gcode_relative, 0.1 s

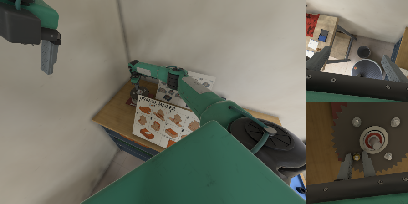R 794 -268 112, 0 -1 -100, -74 67 0, 21. L 379 100 619, 10 59 -80, 64 -66 -40, 110. Base. Head -30 49. Camera 124 -40 714, 57 -33 -75, -50 -87 0

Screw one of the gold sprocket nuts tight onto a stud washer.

T1 G91 G1 X0.8 Y-0.6 Z0.3 A0.2 B0.4 C10.0 S21.1
